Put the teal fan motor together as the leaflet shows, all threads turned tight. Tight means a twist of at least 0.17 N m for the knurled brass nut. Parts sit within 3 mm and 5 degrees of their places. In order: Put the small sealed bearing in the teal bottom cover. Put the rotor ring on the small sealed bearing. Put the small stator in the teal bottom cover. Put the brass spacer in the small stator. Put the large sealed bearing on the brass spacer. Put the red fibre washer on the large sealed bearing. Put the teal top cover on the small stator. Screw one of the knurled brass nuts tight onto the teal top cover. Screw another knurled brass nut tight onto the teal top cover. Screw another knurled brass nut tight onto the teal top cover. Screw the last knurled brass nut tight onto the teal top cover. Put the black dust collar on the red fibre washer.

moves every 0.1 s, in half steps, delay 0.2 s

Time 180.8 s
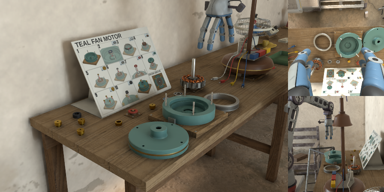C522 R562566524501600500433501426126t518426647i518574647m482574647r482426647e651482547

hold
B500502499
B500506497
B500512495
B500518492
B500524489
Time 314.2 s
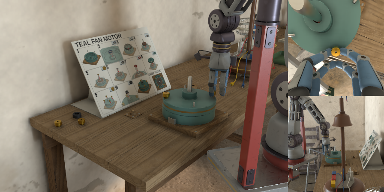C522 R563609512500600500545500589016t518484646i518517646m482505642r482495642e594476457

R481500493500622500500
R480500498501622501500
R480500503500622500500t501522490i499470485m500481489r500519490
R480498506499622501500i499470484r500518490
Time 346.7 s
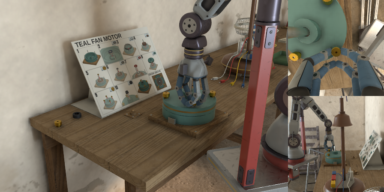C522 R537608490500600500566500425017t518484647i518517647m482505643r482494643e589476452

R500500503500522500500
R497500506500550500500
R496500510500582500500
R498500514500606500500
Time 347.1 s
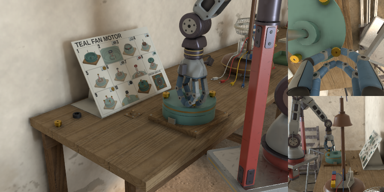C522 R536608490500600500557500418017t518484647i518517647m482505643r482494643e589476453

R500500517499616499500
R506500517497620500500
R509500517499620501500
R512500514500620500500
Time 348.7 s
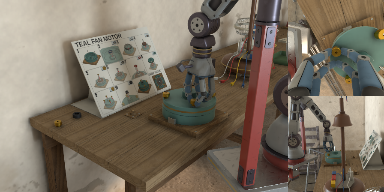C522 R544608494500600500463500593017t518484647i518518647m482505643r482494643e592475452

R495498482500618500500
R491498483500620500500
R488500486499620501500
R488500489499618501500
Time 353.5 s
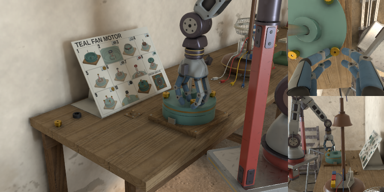C522 R537608489500600500569500427028t518478647i518522647m482522646r482478646e589476452

R494504503500514500500t500505500
R494502503500522500500t500501500i500494500m500495500r500505500
R493500507500558500500t500501500i500498499m500498500r500502500
R493500513500598500500t500509497i500486495m500489496r500511496
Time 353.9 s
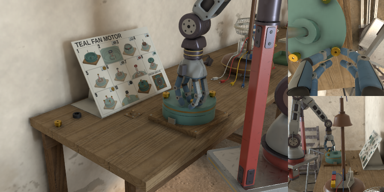C522 R536608490500600500562500422021t518481647i518518647m482518647r482482646e588476453

R496500519500618500500t500518492i500475488m500478489r500522489
R499500518500622500500t500524488i500467482m500472484r500528484
R502500518499622501500t500523489m500480489r500519489
R508500518499622501500t500524489i500468483r500518490
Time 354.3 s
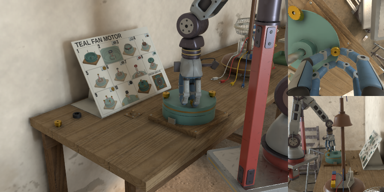C522 R535608493500600500486500401017t518483646i518516646m482506641r482495641e586476455

R512500514500622500500
R514500511500622500500
R517500508500622500500
R519498504500622500500
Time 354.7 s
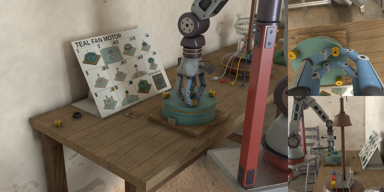C522 R537608496500600500420500439016t518483646i518516646m482505641r482495641e587476456

R517498500500622500500
R518500495499622501500
R517500491499622501500
R514500488499622501500
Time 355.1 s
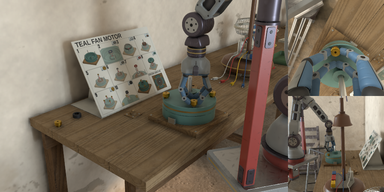C522 R541608497500600500403500524016t518483646i518516646m482505641r482495641e588476455

R511498486500622500500
R508498483500622500500
R504498481499622501500
R499498480499622501500
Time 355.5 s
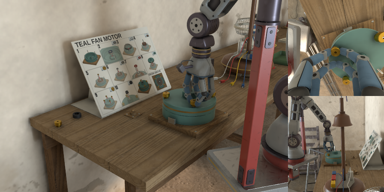C522 R544608494500600500468500595016t518483646i518516646m482505641r482495641e591476453

R494498480500622500500
R490498482500622500500
R487498485500622503500
R484498488500622503500
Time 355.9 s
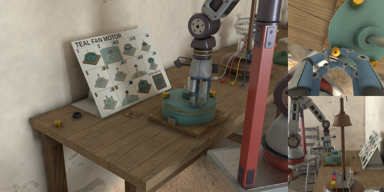C522 R544609490501600500553500585016t518483646i518516647m482505641r482495641e592475451

R481498491499622501500
R480498495500622500500
R479498499500622500500
R482498502500612500500
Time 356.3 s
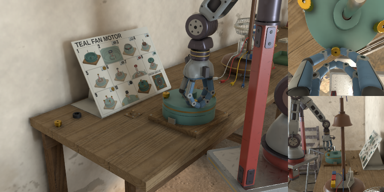C522 R540609488500600500599500511016t518483646i518516647m482505641r482495641e591475451

R489498503500572503500
R496500502501528501500
hold
hold
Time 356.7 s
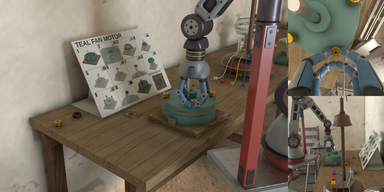C522 R538609488500600500591500459016t518483646i518516647m482505641r482495641e589476452

R500498500500492500500t500517493i499474488m500486493r500514493
R501498499500482500500t500506498i500491497m500495498r500505498
R504498498500474500500t500499500i500500501m500501500r500499500
R506498500500462500500i500501500
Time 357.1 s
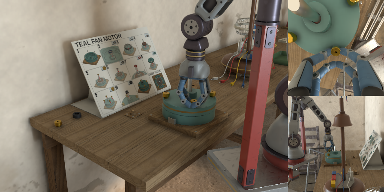C522 R538609488500600500592500462017t518483646i518517647m482505642r482495642e589476452

R510498498500430500500
R514498500500400500500t500499500i500500499m500500499r500500499
R519498504500384500500t500497500i500501499m500502500r500498500
R517498508501380499500t500496500i500502499m500503500r500497500
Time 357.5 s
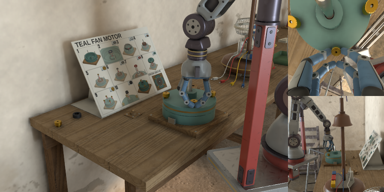C522 R540608488500600500599500511022t518481646i518520647m482507642r482493642e591475451

R516498509501380499500
R513498512500380500500t500499500i500502500m500508502r500493502
R510500515500380500500m500509504r500491504
R505500518500380500500m500509504r500491504
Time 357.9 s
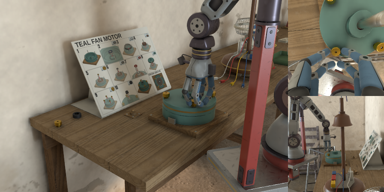C522 R543608490500600500555500584028t518478647i518522647m482511642r482489642e593475450

R500500517501380499500m500506502r500493502
R496500519501380499500m500504501r500496501
R493500519500380500500r500497501
R491500516500380500500
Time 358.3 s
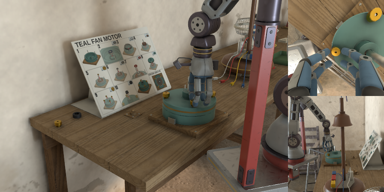C522 R544608494500600500471500596028t518478647i518522647m482520646r482480646e592475452

R488500513500380500500
R483500509501380499500m500501500
R483500506501380499500
R483500500500380500500
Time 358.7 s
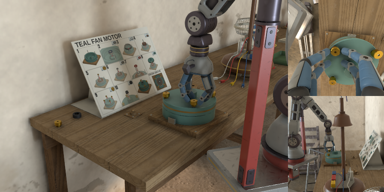C522 R541608497500600500408500539028t518478647i518522647m482521646r482478647e589476454

R482500499500380500500
R483500495500380500500
R484500491500380500500
R485500486500380500500
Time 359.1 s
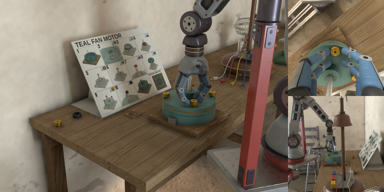C522 R538608497500600500407500464028t518478647i518522647m482522646r482478647e588476455

R490500485500382500500
R494500483500382500500
R498500482501380501500
R501500482501380501500
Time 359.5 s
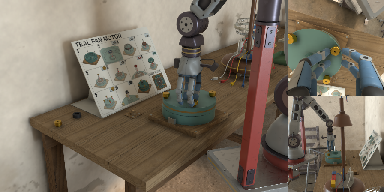C522 R535608494500600500468500405028t518478647i518522647m482522646r482478647e587476455

R505500483501380499500
R508500486501388499500
R507500490500428500500
hold
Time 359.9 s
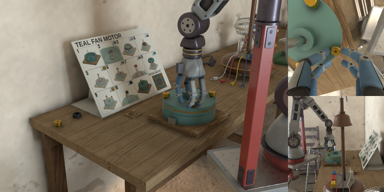C522 R536608490500600500560500420028t518478647i518522647m482522646r482478647e589476453

R500500500500496500500
hold
R499500501500502500500t500502500i500498500m500499500r500502500
R499502501500506500500t500505500i500495500m500496500r500505500
R499506501500512500500r500505500
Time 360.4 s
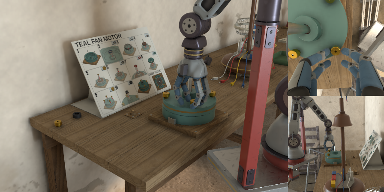C522 R536608489500600500569500427027t518478646i518522647m482522646r482479647e589476452

R499504501500516500500t500505500i500495500m500496500r500505500
R497502503500522500500t500499500i500500499m500496500r500504500
R495502509500558500500t500501500i500498500m500499501r500501500
R495502514500598500500t500509496i500486495m500489496r500511495
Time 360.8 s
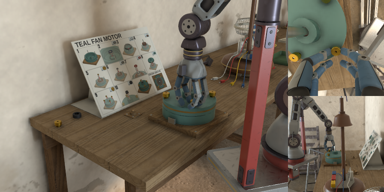C522 R536608490500600500562500421020t518482647i518519647m482518646r482484647e588476453

R495500517499618501500t500518493i500475489m500478490r500522489
R499500518499620501500t500524489i500467483m500472484r500529484
R502500518500622500500m500480489r500520489
R506498517500622500500r500519489
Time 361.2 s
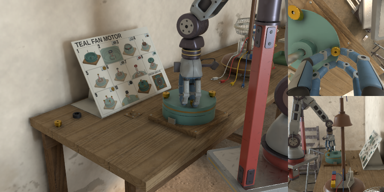C522 R535609493500600500486500401017t518483646i518516646m482506642r482496642e586476455

R510498515499622501500t500524489
R513498512499622501500
R514498508500622500500
R516498504500622500500
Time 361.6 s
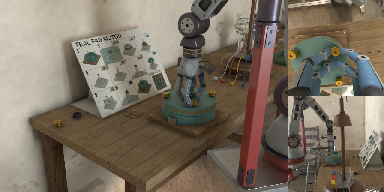C522 R537609496500600500420500439017t518483646i518516646m482506642r482496642e586477456

R517498500499622501500
R517498497499622501500
R515498492500622500500
R514498488500622500500t501523489i500470485m500482490r500518490
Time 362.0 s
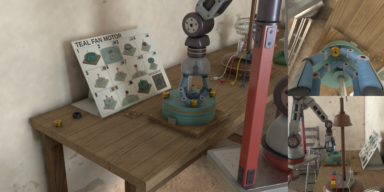C522 R541609497500600500403500524016t518483647i518516646m482506642r482496642e588476455

R509498484500622503500
R505498483500622503500
R502498483499622501500
R498498482499622501500
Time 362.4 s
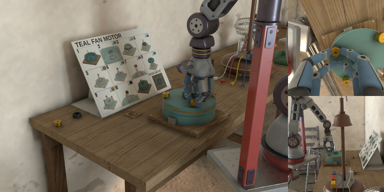C522 R544609495500600500457500590017t518483646i518516646m482506642r482496642e591476453

R492498482500622500500
R490498482500622500500
R487498485500622503500
R483498489500622503500
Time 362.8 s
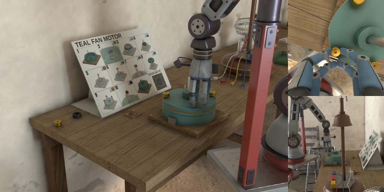C522 R544609491501600500543500590017t518483646i518516646m482506642r482496642e592475452

R480498492500622500500
R479498496500622500500
R479498499501622501500
R480498503501614501500t500522490m500483491r500517491
